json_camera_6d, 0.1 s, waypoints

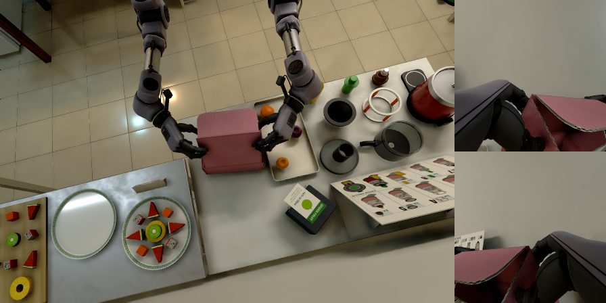R -77 -27 815, 88 25 41, 3 82 -57, 46, tips 15 17 124, 23 77 125, 5 78 126, -11 40 66, -27 37 59. L 92 -44 803, -75 40 53, -4 -82 57, 46, tips 15 -17 125, 23 -77 126, 5 -78 126, -11 -40 66, -27 -37 59. Base. Camera 938, -10 -30 -95
{"right": {"position": [-0.077, -0.027, 0.815], "rotation": [0.475, -0.512, -0.716, 0.034, 0.823, -0.567], "gripper": 0.046, "thumb": [0.015, 0.017, 0.124], "index": [0.023, 0.077, 0.125], "middle": [0.005, 0.078, 0.126], "ring": [-0.011, 0.040, 0.066], "little": [-0.027, 0.037, 0.059]}, "left": {"position": [0.092, -0.044, 0.803], "rotation": [-0.665, -0.406, -0.627, -0.037, -0.820, 0.571], "gripper": 0.046, "thumb": [0.015, -0.017, 0.125], "index": [0.023, -0.077, 0.126], "middle": [0.005, -0.078, 0.126], "ring": [-0.011, -0.040, 0.066], "little": [-0.027, -0.037, 0.059]}, "base": [0.000, 0.000, 0.000]}

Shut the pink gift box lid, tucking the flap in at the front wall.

{"right": {"position": [-0.076, -0.037, 0.843], "rotation": [0.476, -0.565, -0.674, 0.025, 0.775, -0.632], "gripper": 0.044, "thumb": [0.016, 0.017, 0.124], "index": [0.023, 0.077, 0.125], "middle": [0.005, 0.076, 0.126], "ring": [-0.011, 0.040, 0.066], "little": [-0.027, 0.037, 0.059]}, "left": {"position": [0.093, -0.054, 0.830], "rotation": [-0.667, -0.450, -0.594, -0.029, -0.781, 0.624], "gripper": 0.045, "thumb": [0.015, -0.017, 0.124], "index": [0.023, -0.077, 0.126], "middle": [0.005, -0.077, 0.125], "ring": [-0.011, -0.040, 0.066], "little": [-0.027, -0.037, 0.059]}, "base": [0.000, 0.000, 0.000]}
